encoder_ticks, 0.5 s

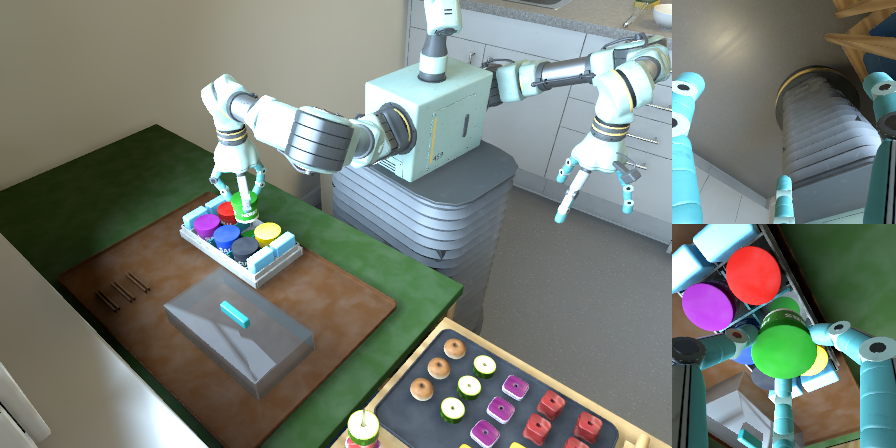R joints 131 45 45 129 30 97 -71, -67 -499 903, -1 1 -100, 78 62 0, 53, tips 0 -34 146, 30 17 146, -31 17 146. L joints 115 11 -89 88 -106 119 -51, 452 -11 946, 0 0 -100, 0 -100 0, 142, tips 0 82 147, 71 -41 147, -71 -41 147. Torso joints 163. Base. Camera 756 -896 1547, -60 48 -63, 64 77 -2
3542,2556,2565,3520,2393,3157,1238,53,0,-34,146,30,17,146,-31,17,146,3353,2171,1039,3054,842,3398,1470,142,0,82,147,71,-41,147,-71,-41,147,163,0,0,2048

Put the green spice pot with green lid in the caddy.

3488,2593,2664,3559,2493,3110,1224,38,0,-24,143,17,10,141,-18,10,142,3353,2171,1039,3055,842,3398,1470,142,0,82,147,71,-41,147,-71,-41,147,163,0,0,2048
